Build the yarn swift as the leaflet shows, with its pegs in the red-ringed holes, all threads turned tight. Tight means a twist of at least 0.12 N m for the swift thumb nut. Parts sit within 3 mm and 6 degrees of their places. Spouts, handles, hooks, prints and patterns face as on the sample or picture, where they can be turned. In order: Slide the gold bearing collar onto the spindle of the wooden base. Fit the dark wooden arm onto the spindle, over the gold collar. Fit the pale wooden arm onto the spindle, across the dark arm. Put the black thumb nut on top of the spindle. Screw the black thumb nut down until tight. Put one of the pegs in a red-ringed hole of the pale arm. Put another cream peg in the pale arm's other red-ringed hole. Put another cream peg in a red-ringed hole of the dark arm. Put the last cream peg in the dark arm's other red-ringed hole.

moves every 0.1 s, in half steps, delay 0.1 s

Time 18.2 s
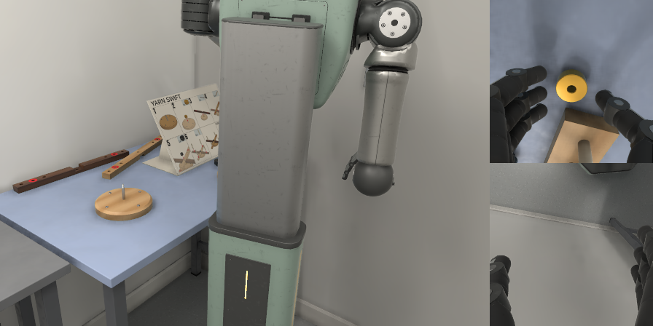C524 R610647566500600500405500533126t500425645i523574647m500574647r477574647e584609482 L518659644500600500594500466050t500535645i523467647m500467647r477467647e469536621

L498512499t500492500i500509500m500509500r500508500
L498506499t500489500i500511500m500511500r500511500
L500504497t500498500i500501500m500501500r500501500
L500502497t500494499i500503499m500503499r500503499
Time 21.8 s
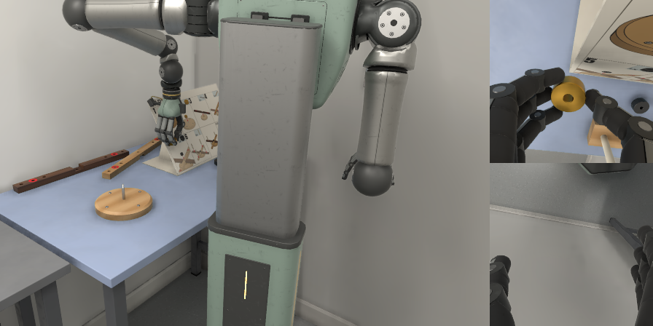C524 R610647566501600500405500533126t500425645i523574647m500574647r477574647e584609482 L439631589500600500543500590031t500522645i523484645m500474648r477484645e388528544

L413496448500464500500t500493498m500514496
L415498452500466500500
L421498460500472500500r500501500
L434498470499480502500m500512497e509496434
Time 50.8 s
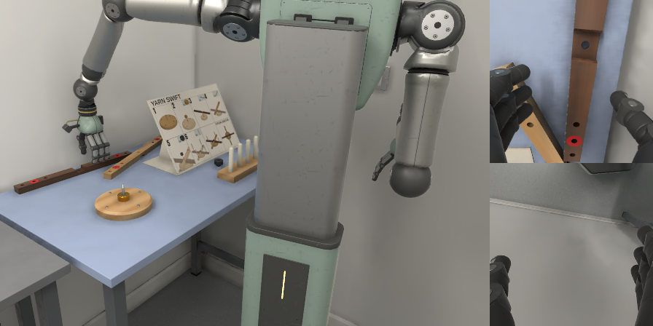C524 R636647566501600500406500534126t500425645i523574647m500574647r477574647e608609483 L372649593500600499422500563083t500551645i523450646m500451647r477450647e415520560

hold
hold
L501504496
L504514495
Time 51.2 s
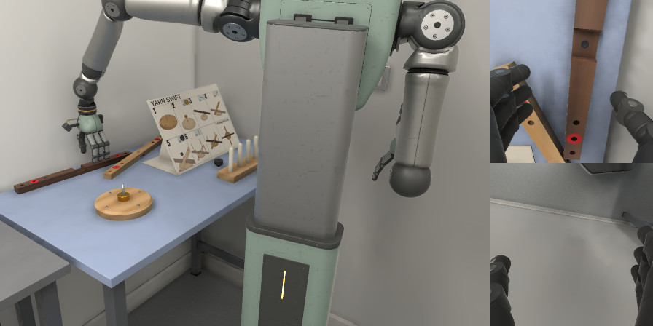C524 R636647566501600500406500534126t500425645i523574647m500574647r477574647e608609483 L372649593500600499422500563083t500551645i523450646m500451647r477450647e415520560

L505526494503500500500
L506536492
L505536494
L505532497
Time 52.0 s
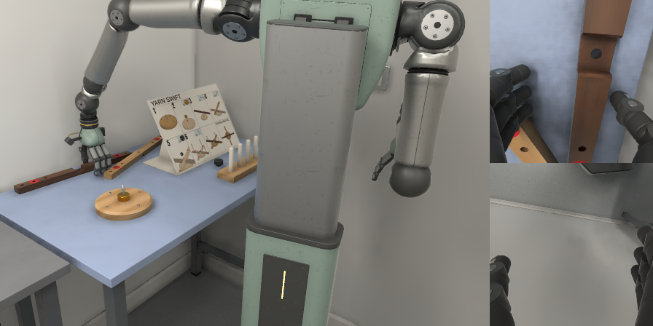C524 R636647567501600500406500534126t500425645i523574647m500574647r477574647e608609483 L373661592500600500422500563080t500550645i523452646m500452647r477452647e417528566

Lt500496500i500505500m500505500r500505500
L501498498i500505500m500505500r500505500
Lt500498500i500505500m500505500r500505500
Lt500498500i500505500m500505500r500505500
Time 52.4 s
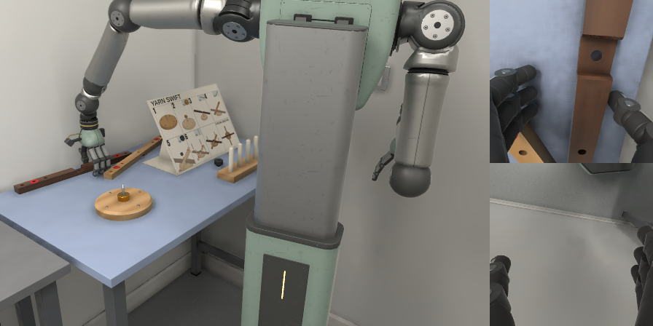C524 R636647566501600500406500534126t500425645i523574647m500574647r477574647e608609483 L373661592500600500422500563072t500547645i523457646m500457647r477457647e417529566

Lt500497500i500505500m500505500r500505500
Lt500496500i500505500m500505500r500505500
Lt500496500i500505500m500505500r500505500
Lt500496500i500505500m500505500r500505500
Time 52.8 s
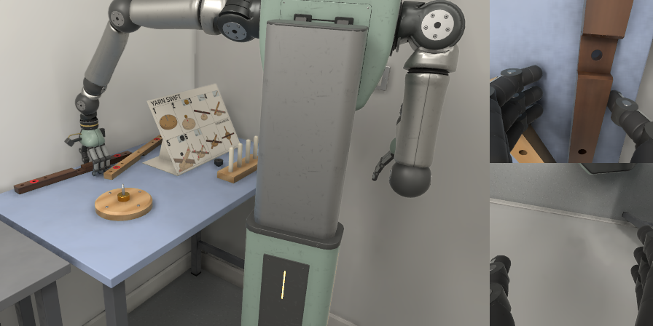C524 R636647566501600500406500534126t500425645i523574647m500574647r477574647e608609483 L373661592500600500422500563063t500544645i523464646m500463647r477463647e417529566

Lt500495500i500505500m500505500r500505500
Lt500495500i500505500m500505500r500505500
L503498497t500501500i500505500m500505500r500505500
Li500505500m500505500r500505500
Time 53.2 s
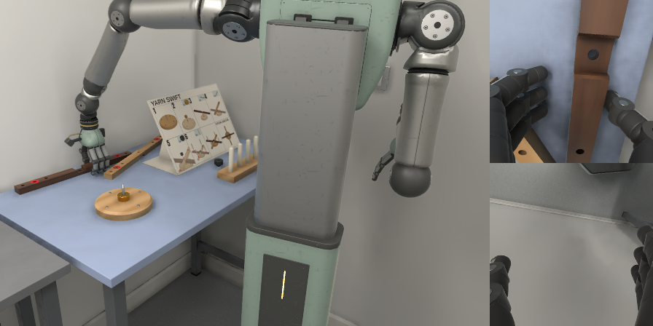C524 R636647567501600500406500534126t500425645i523574647m500574647r477574647e608609483 L373661592500600500422500563055t500541645i523469646m500468647r477469647e417529566

Li500505500m500505500r500505500
Li500505500m500505500r500505500
Li500505500m500505500r500505500
Li500505500m500505500r500505500
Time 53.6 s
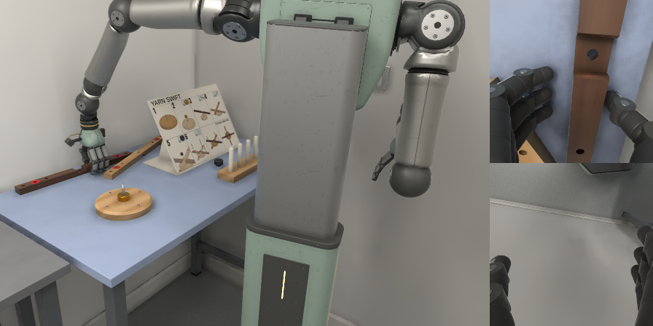C524 R636647566501600500406500534126t500425645i523574647m500574647r477574647e608609483 L373661592500600500422500563051t500543645i523475646m500474647r477474647e417528566

Li500505500m500505500r500505500
Li500505500m500505500r500505500
Li500505500m500505500r500505500
Lt500494500i500485500m500484500r500486500
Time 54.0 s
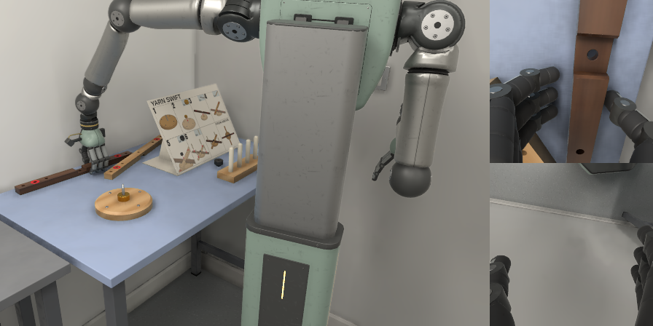C524 R636647566501600500406500534126t500425645i523574647m500574647r477574647e608609483 L373661592500600500422500563046t500543645i523480646m500479647r477480647e417528566

Lt500498500i500480500m500477499r500481500
Lt500502499i500480500m500472498r500481500
Lt500508499i500479499m500474497r500480499
Lt500510500i500478499m500487500r500480499
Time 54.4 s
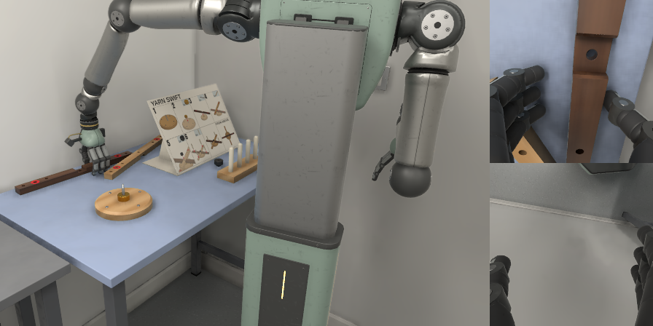C524 R636647566501600500406500534126t500425645i523574647m500574647r477574647e608609483 L373661592500600500422500563068t500542645i523462647m500456646r477463647e417528566

Lt500508500i500481498m500497501
Li500495500r500495500
Li500504500r500501500
L501494498i500506501r500503500
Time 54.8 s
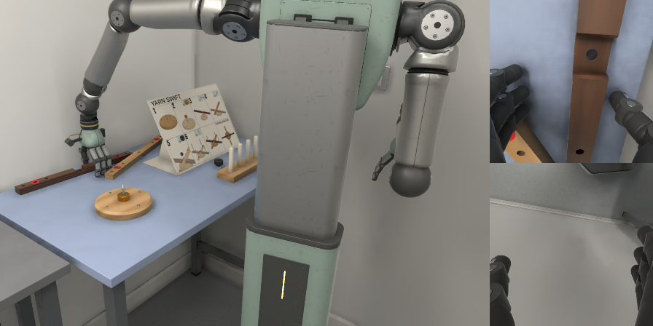C524 R636647567501600500406500534126t500425645i523574647m500574647r477574647e608609483 L373661592500600500422500563083t500550645i523445646m500449646r477447646e417529566

L501486498m500501500
L501476498r500502500
L501464496i500501500
L501458496
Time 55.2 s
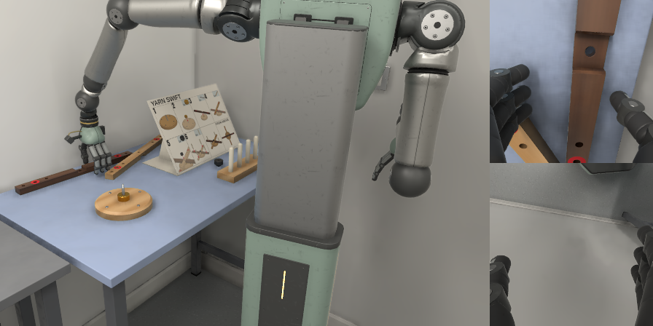C524 R636647567501600500406500534126t500425645i523574647m500574647r477574647e608609483 L373658592500600500422500563083t500551645i523450646m500450646r477450646e416526565

L503456497
L501462498
L501474498
L501484498
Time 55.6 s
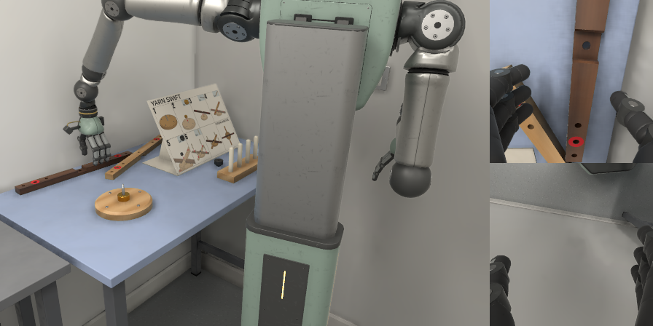C524 R636647566501600500406500534126t500425645i523574647m500574647r477574647e608609483 L373650592500600500422500563083t500551645i523450646m500450646r477450646e415519559

L501492498
hold
hold
L503506497
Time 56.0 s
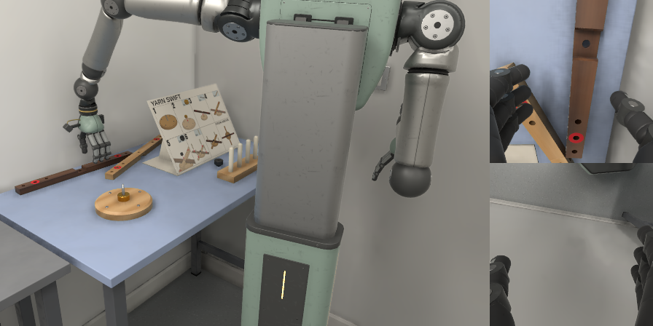C524 R636647566501600500406500534126t500425645i523574647m500574647r477574647e608609483 L373649592500600500422500563083t500551645i523450646m500450646r477450646e415519559

L503514497
L504526495500498500500
L504536493
L504538495
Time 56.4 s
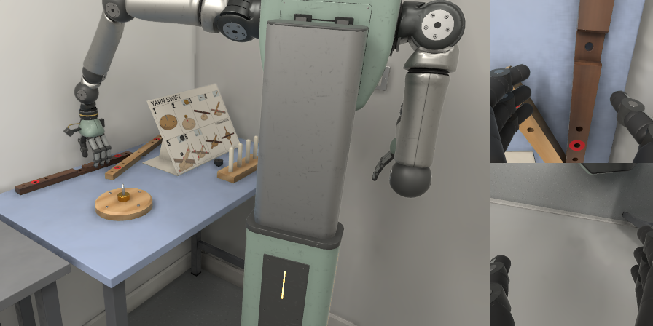C524 R636647566501600500406500534126t500425645i523574647m500574647r477574647e608609483 L374653592500600500422500562083t500551645i523450646m500450646r477450646e415521561

L503532497
L503522497
L503512497t500499500i500502500m500502500r500502500
L501508498t500496500i500506500m500506500r500506500
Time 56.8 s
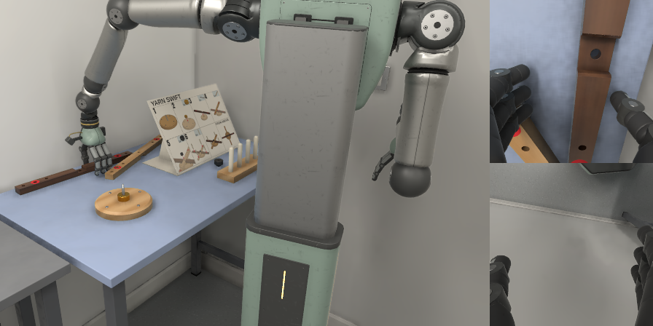C524 R636647567501600500406500534126t500425645i523574647m500574647r477574647e608609483 L374660591500600500422500562083t500551645i523450646m500450646r477451646e417527565

L501506498
Lt500496500i500506500m500506500r500506500
Li500505500m500505500r500505500
Lt500498500i500506500m500505500r500505500
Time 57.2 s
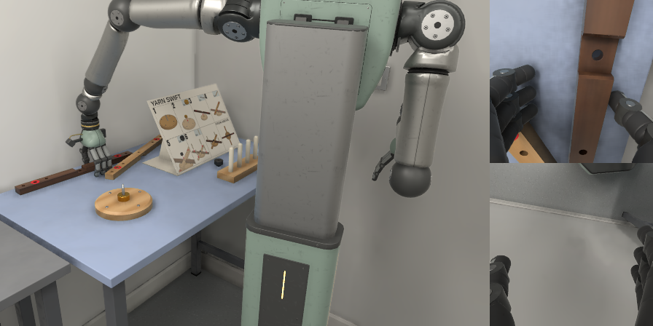C524 R636647566501600500406500534126t500425645i523574647m500574647r477574647e608609483 L374661591500600500422500562073t500547645i523457646m500457646r477457646e417528566

Lt500497500i500505500m500505500r500505500
Lt500496500i500505500m500505500r500505500
Lt500495500i500505500m500505500r500505500
Lt500495500i500505500m500505500r500505500
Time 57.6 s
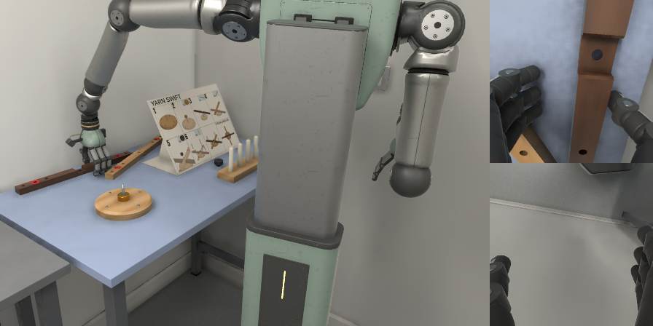C524 R636647566501600500406500534126t500425645i523574647m500574647r477574647e608609483 L374661591500600500422500562066t500545645i523461646m500461646r477462646e417528566

Lt500501500i500505500m500505500r500505500
Li500505500m500505500r500505500
Lt500502500i500505500m500505500r500505500
Li500505500m500505500r500505500
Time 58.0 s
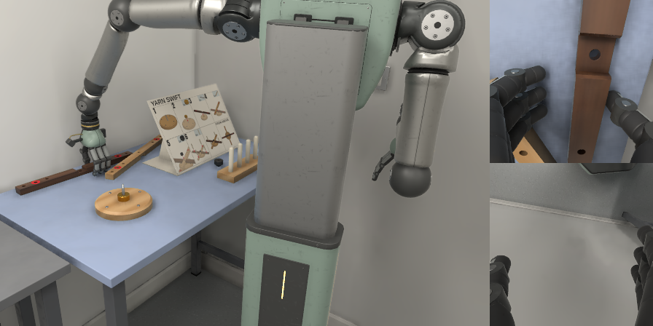C524 R636647566501600500406500534126t500425645i523574647m500574647r477574647e608609483 L374661591500600500422500562060t500544645i523466646m500467646r477468646e417528566

Li500504500m500505500r500505500
Li500504500m500505500r500505500
Li500504500m500505500r500505500
Li500504500m500504500r500504500
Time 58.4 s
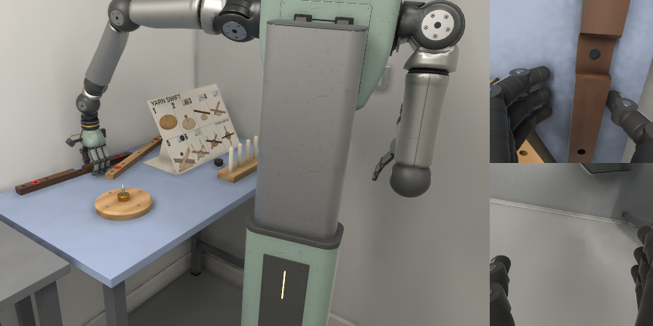C524 R636647566501600500406500534126t500425645i523574647m500574647r477574647e608609483 L374661591500600500422500562055t500544645i523471646m500472646r477473646e417528566

Li500504500m500504500r500504500
Li500504500m500504500r500504500
Li500504500m500504500r500504500
Li500504500m500504500r500504500
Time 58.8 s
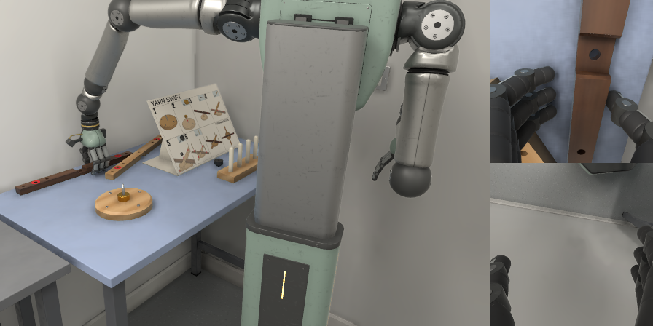C524 R636647566501600500406500534126t500425645i523574647m500574647r477574647e608609483 L374661591500600500422500562049t500544645i523475646m500477646r477479646e417528566

Lt500494500i500485500m500485500r500484500
Lt500498500i500478500m500481500r500480500
Lt500502500i500472499m500478500r500476500
Lt500508500i500473498m500479499r500479499
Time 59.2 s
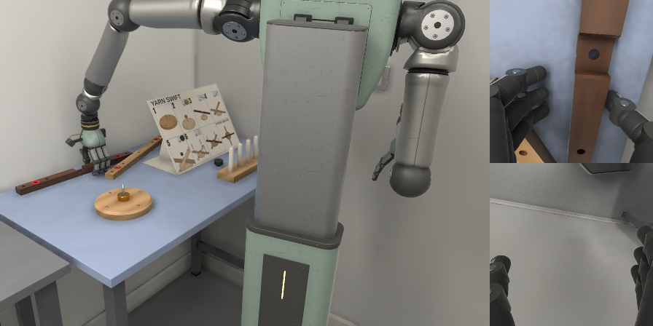C524 R636647566501600500406500534126t500425645i523574647m500574647r477574647e608609483 L374661591500600500422500562062t500543645i523458646m500462647r477463647e417528566

Lt500509500i500480498m500485500
Li500497500r500491500
Li500506501m500498500r500498500
Li500509502
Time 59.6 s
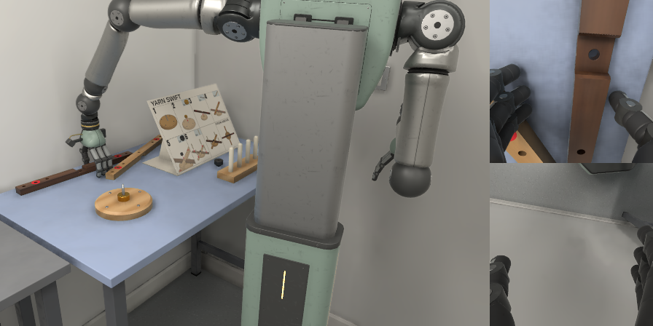C524 R636647566501600500406500534126t500425645i523574647m500574647r477574647e608609483 L374661591500600500422500562084t500550645i523445646m500449646r477449646e417528566

L501494496m500501500r500502500
L501488496m500501500
L501476498i500501500m500501500
L501464498
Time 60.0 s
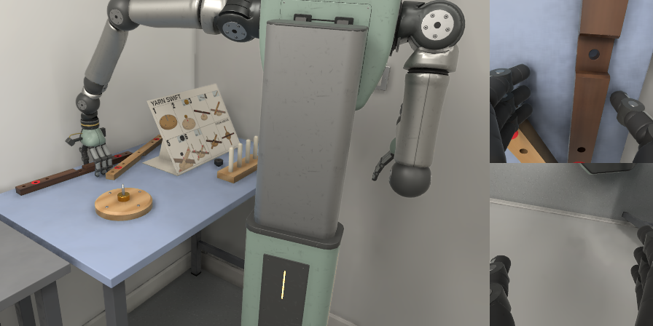C524 R636647567501600500406500534126t500425645i523574647m500574647r477574647e608609483 L374660591500600500422500562084t500551645i523450647m500449646r477450646e417527565

L503458497
L503456497
L501460498
L501472498e496490486
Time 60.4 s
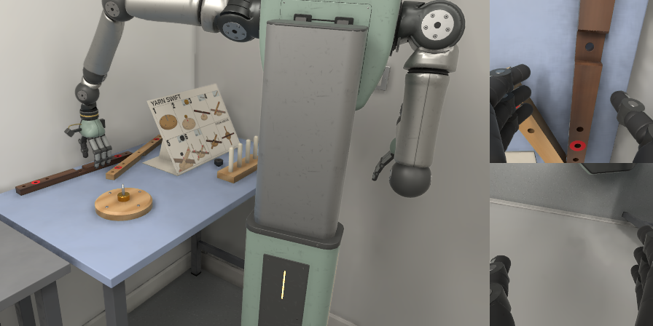C524 R636647566501600500406500534126t500425645i523574647m500574647r477574647e608609483 L374651591500600500422500562084t500551645i523450647m500450646r477450646e415520560

L500484497e498496490
L501494498e500502500
Le500502500
hold
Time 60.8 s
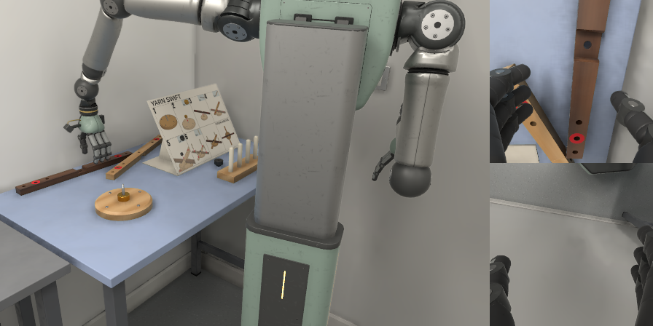C524 R636647566501600500406500534126t500425645i523574647m500574647r477574647e608609483 L374649591500600500422500562084t500551645i523450647m500450646r477450646e415518558

hold
hold
L500496497t500497500i500503500m500504500r500504500
L498494499t500494500i500507500m500508500r500508500
L496492502t500490500i500510500m500510500r500511500
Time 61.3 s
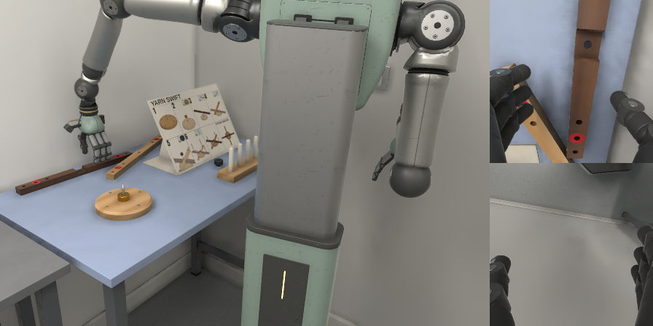C524 R636647566501600500406500534126t500425645i523574647m500574647r477574647e608609483 L374649591500600500422500562079t500550645i523453647m500453646r477454646e414518558

L495490503t500490500i500511500m500511500r500512500
L493490505500498500500t500492500i500512500m500512500r500512500
L491490508t500494500i500505500m500505500r500505500
L491494508i500505500m500505500r500505500
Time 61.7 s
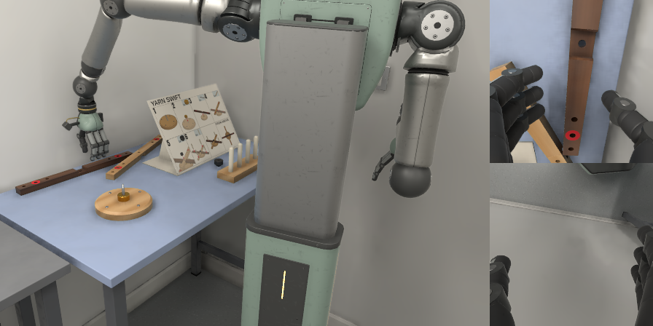C524 R636647566501600500406500534126t500425645i523574647m500574647r477574647e608609483 L372647593500600500421500562057t500540645i523465647m500465646r477466646e415519558

L493500505t500495500i500503500m500503500
L496506502t500495500
L498508499499500502500t500495500i500502500m500502500
L500504497t500492498i500505499m500504499r500504499
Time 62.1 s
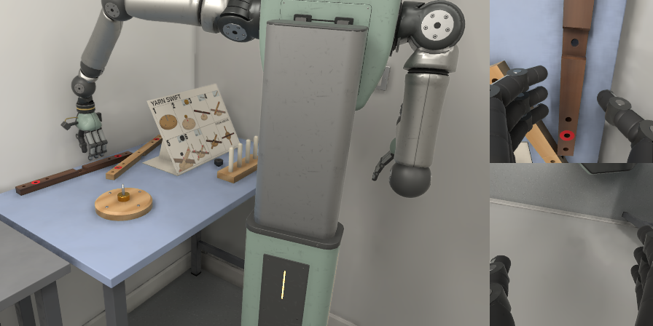C524 R636647567501600500406500534126t500425645i523574647m500574647r477574647e608609483 L370648594500600500421500562051t500536645i523467647m500467646r477468646e415520560

L501502498500500500500t500499500i500501500m500501500r500500501
Lt500499500r500499500
hold
hold
L501504496
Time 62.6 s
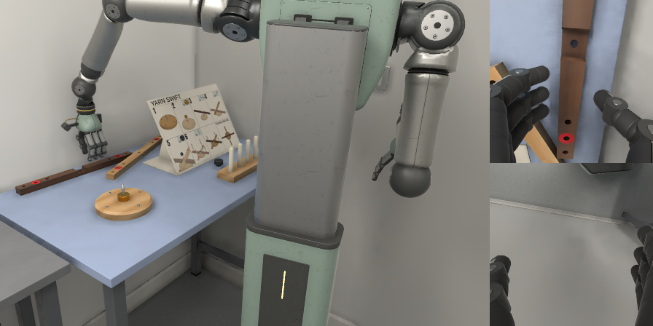C524 R636647566501600500406500534126t500425645i523574647m500574647r477574647e608609483 L370649594500600499421500562046t500533645i523469647m500469646r477469646e415521561

L501514496
L503526497
L501536498
L501538498
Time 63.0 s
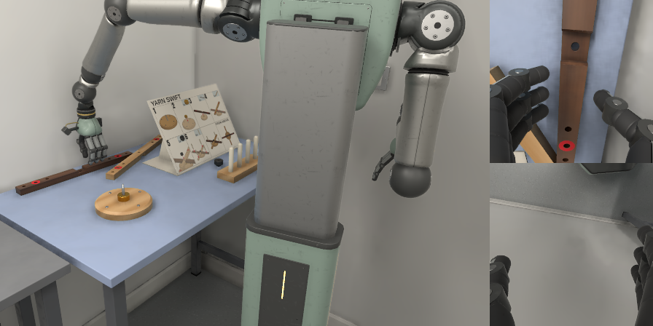C524 R636647566501600500406500534126t500425645i523574647m500574647r477574647e608609483 L370653594500600499421500562046t500533645i523469647m500469646r477468646e416524563

L501534498502500501500t500498500i500502500m500501500r500501500
L501522498t500495500i500505500m500505500r500505500
L501510498i500505500
L503506497t500495500i500505500m500505500
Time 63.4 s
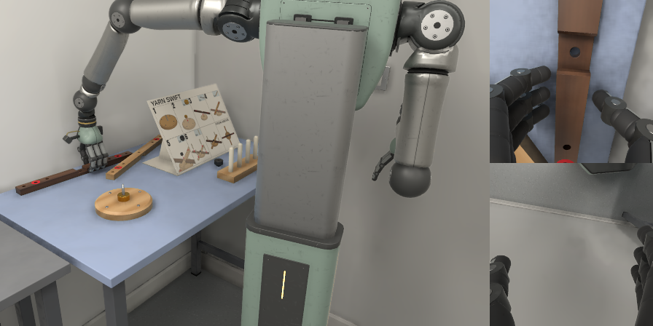C524 R636647567501600500406500534126t500425645i523574647m500574647r477574647e608609483 L370660594500600500421500562042t500531645i523472647m500471646r477470646e417529567

L501504496t500495500i500505500m500505500r500504500
Lt500495500i500505500m500504500r500504500
L501498498t500495500i500505500m500504500r500504500
Lt500495500i500505500m500504500r500504500
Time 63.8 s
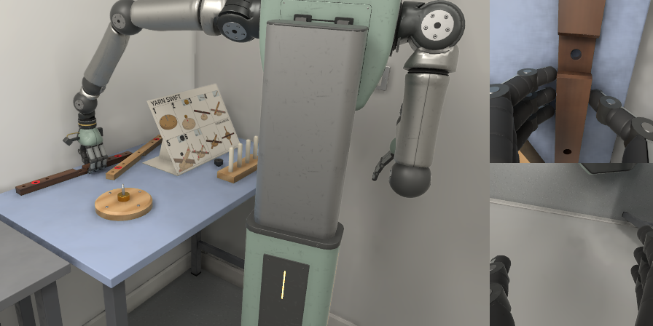C524 R636647566501600500406500534126t500425645i523574647m500574647r477574647e608609483 L370661594500600500421500562031t500525645i523478647m500477646r477476646e418530568

Lt500501500i500501500m500504500r500504500
Lm500499500r500504500
L501498498t500499499i500502499m500501500r500499500
L501496498t500485495i500508497m500506498r500504498
L501488498t500472489i500514496m500513496r500511497
L503478497t500465483i500519494m500518494r500517494
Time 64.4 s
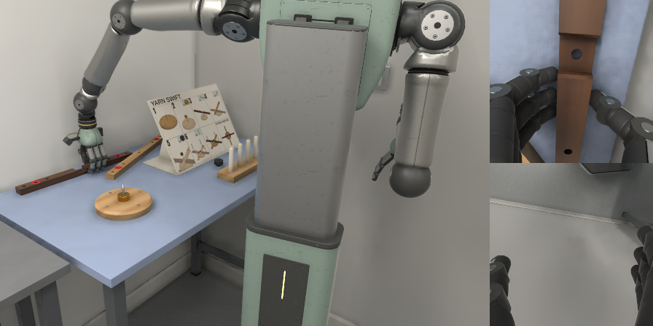C524 R636647566501600500406500534126t500425645i523574647m500574647r477574647e608609483 L370661594500600500421500562029t500525645i523479647m500478646r477478646e418530568

L502460494i500519493m500518493r500517494
L504446485500498500500t500468484i500520492m500519493r500518494
L514434468500496500500
L526430451500496500500t500469484
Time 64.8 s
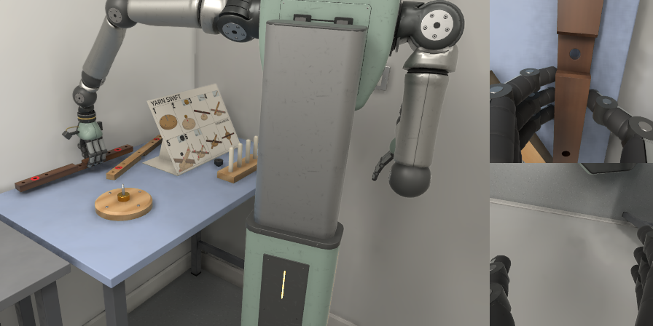C524 R636647567501600500406501534126t500425645i523574647m500574647r477574647e608609483 L371654593500600500421500561025t500522644i523479647m500479646r477479646e416524563

L538436433498494499500
L548448425498494499500
L554460420497496500500e502442433
L560470423497496500500
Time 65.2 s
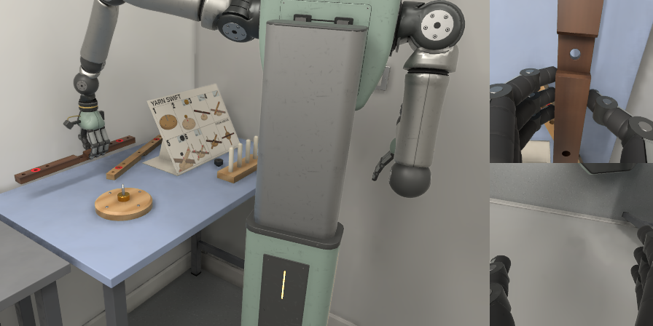C524 R636647566501600500406500534126t500425645i523574647m500574647r477574647e608609483 L380640578499600500418500558025t500522644i523479647m500479646r477479646e414504544

L565476424
L567480423498498499500
L572484427
L575486427500498500500e513468456
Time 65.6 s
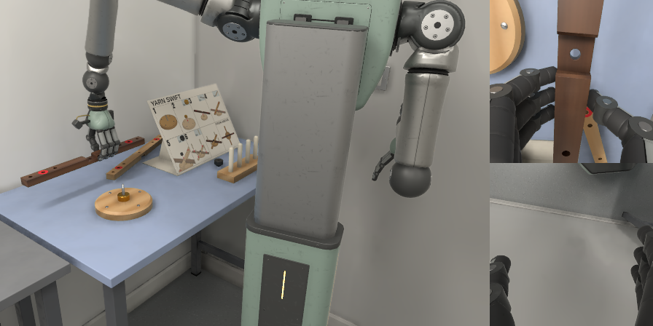C524 R636647566501600500406500534126t500425645i523574647m500574647r477574647e608609483 L394635562500600499417500556025t500522644i523479647m500479646r477479646e417494533

L576490428497498500500e512476461
L578494433
L579498438
L571504445498502499500
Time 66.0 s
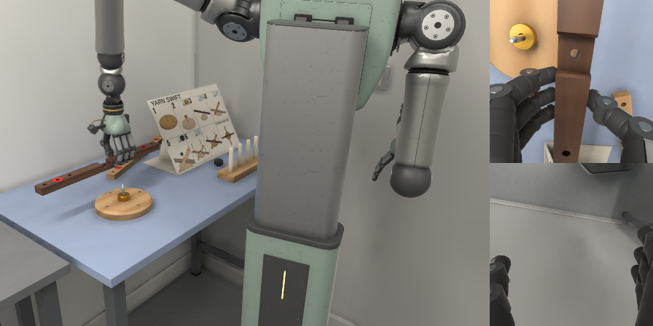C524 R636647566501600500406500534126t500425645i523574647m500574647r477574647e608609483 L409634548500600498417501555025t500522644i523479647m500479646r477479646e419490526

L556514458
L540520471497502500500e494518495
L520520486e491520498
L508516494500502500500e493516505
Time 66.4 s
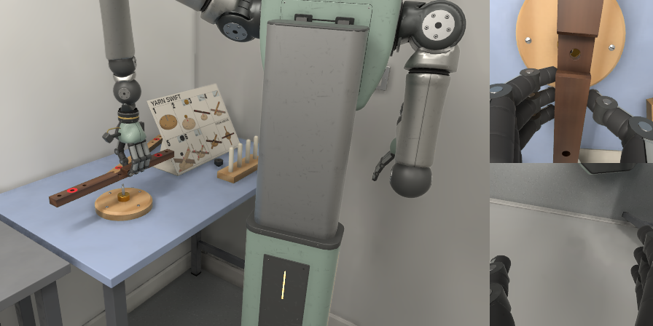C524 R636647566501600500406500534126t500425645i523574647m500574647r477574647e608609483 L422637539500600497417501556025t500522644i523479647m500479646r477479646e419491524

L501508498
hold
hold
hold
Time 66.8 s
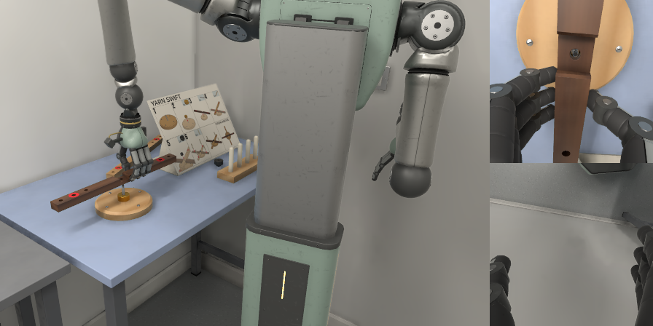C524 R636647566501600500406500534126t500425645i523574647m500574647r477574647e608609483 L422640539500600497418501557025t500522644i523479647m500479646r477479646e418493524

L503498500
L503502503499498502500
L502506504
L502506504500498500500
L503506503
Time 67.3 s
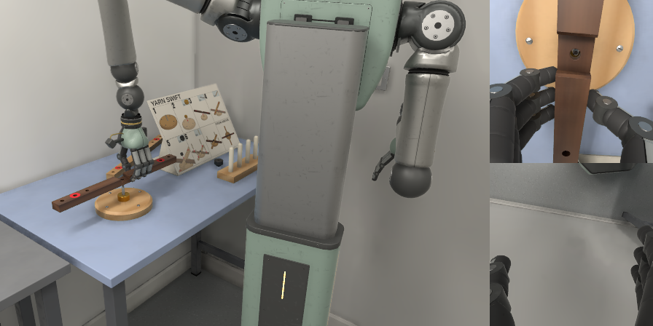C524 R636647566501600500406500534126t500425645i523574647m500574647r477574647e608609483 L423641539499600497417501556025t500522644i523479647m500479646r477479646e418495526

L503508500
L501510498
L501508498
L503508500
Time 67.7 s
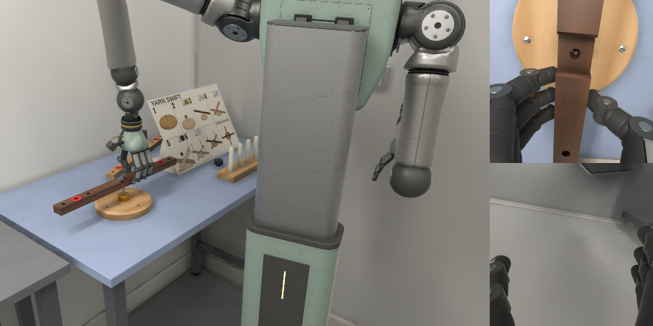C524 R636647566501600500406500534126t500425645i523574647m500574647r477574647e608609483 L423643540500600497417501555025t500522644i523479647m500479646r477479646e417496527

L501508498
L501508498
L501508498
L501510498
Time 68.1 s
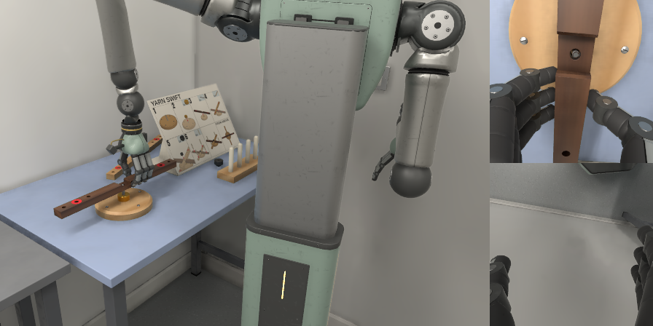C524 R636647566501600500406500534126t500425645i523574647m500574647r477574647e608609483 L423645540500600497417501555025t500522644i523479647m500479646r477479646e416499528

L501508498
L501508498
L501508498
L501508498t500469485i500521492
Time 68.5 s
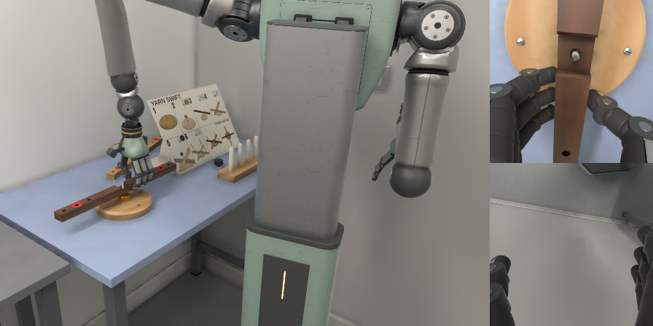C524 R636647566501600500406500534126t500425645i523574647m500574647r477574647e608609483 L423648540500600497417501555025t500522644i523479647m500479646r477479646e415501529

L501508498
L501508498
L503508500
L503504500
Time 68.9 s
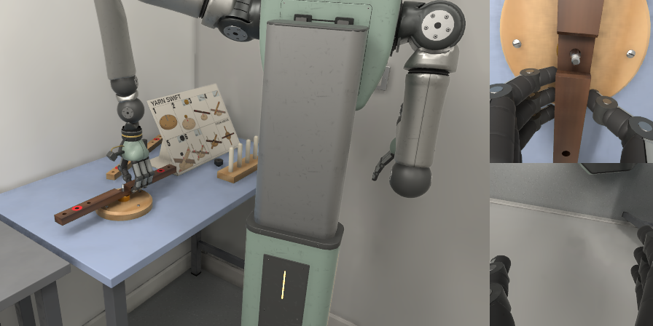C524 R636647566501600500406500534126t500425645i523574647m500574647r477574647e608609483 L422651540500600497417501555025t500522644i523479647m500479646r477479646e414504531

L501496498
L501496498
hold
hold
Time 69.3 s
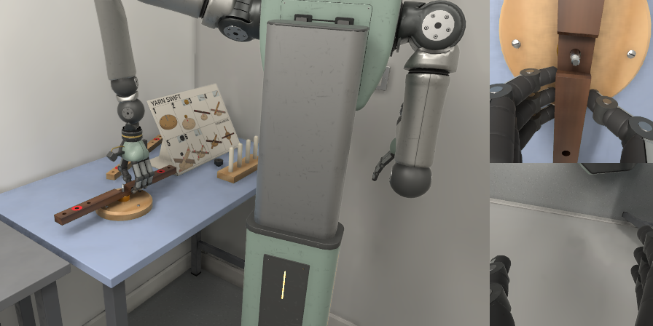C524 R636647566501600500406500534126t500425645i523574647m500574647r477574647e608609483 L422651540500600497417501555025t500522644i523479647m500479646r477479646e414503531

hold
hold
Lt500476490i500516494m500515495r500514495
Lt500492498i500505499m500505499r500505499
Lt500501500i500499500m500499500r500499500
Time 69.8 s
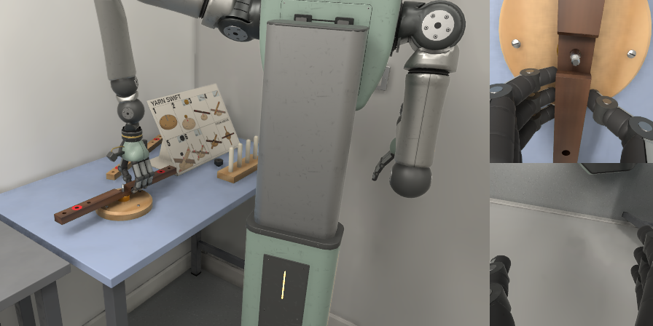C524 R636647566501600500406500534126t500425645i523574647m500574647r477574647e608609483 L423650540500600497417501556026t500523644i523479647m500479646r477479646e414503531

hold
L503498500i500499500m500499500r500499500
Lt500500499i500499500m500499500r500499500
L501498498t500502500i500497500m500497500r500497500
Lt500507500i500492500m500493500r500493500
